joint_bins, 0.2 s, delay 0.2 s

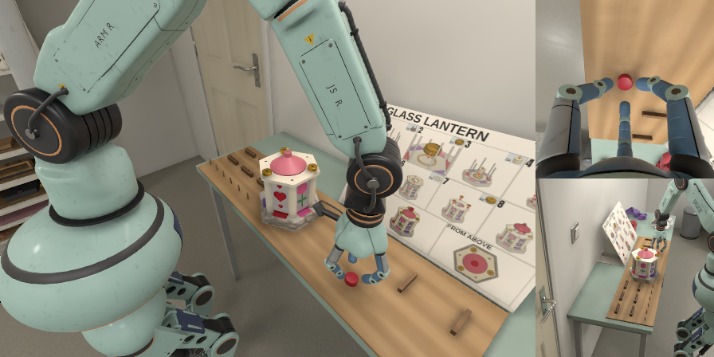R joints 46 44 103 11 28 -36, 323 -364 52, 0 0 -100, 94 -33 0, 39, tips 0 -27 146, 23 13 146, -24 14 146. Torso joints 285. Base. Camera 28 -536 513, 44 69 -58, 81 -58 -7

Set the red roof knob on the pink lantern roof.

127 133 127 130 124 127 52 128 130 128 126 127 128 130 127 128 128 128 128 128
